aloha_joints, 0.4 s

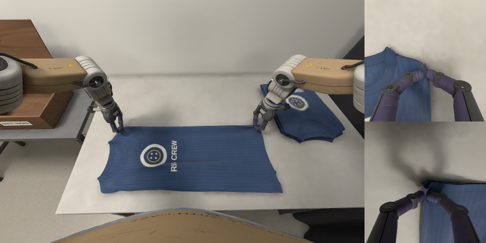R joints 86 23 -125 54 -56 17 -53, 485 -338 27, 1 0 -100, -100 -1 -1, 0, tips 0 -8 144, 0 8 144. L joints 87 19 -124 59 -57 14 -44, 476 282 26, 0 0 -100, 100 1 0, 0, tips 0 9 144, 0 -8 143. Torso joints 550. Base. Head 0 54. Camera 93 0 609, 58 0 -82, 0 -100 0
[1.518, 0.329, -2.165, 1.037, -0.994, 0.239, -0.763, 0.00, 0.000, 0.009, 0.144, 0.000, -0.008, 0.143, 1.509, 0.405, -2.187, 0.942, -0.981, 0.295, -0.930, 0.00, 0.000, -0.008, 0.144, 0.000, 0.008, 0.144, 0.550, 0.000, 0.000, 0.000, -0.001, 0.948]

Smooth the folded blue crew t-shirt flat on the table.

[1.522, 0.327, -2.165, 1.035, -0.998, 0.243, -0.764, 0.16, 0.000, 0.021, 0.146, 0.000, -0.021, 0.147, 1.514, 0.404, -2.187, 0.939, -0.985, 0.299, -0.932, 0.17, 0.000, -0.022, 0.146, 0.000, 0.021, 0.147, 0.550, 0.000, 0.000, 0.000, -0.001, 0.948]
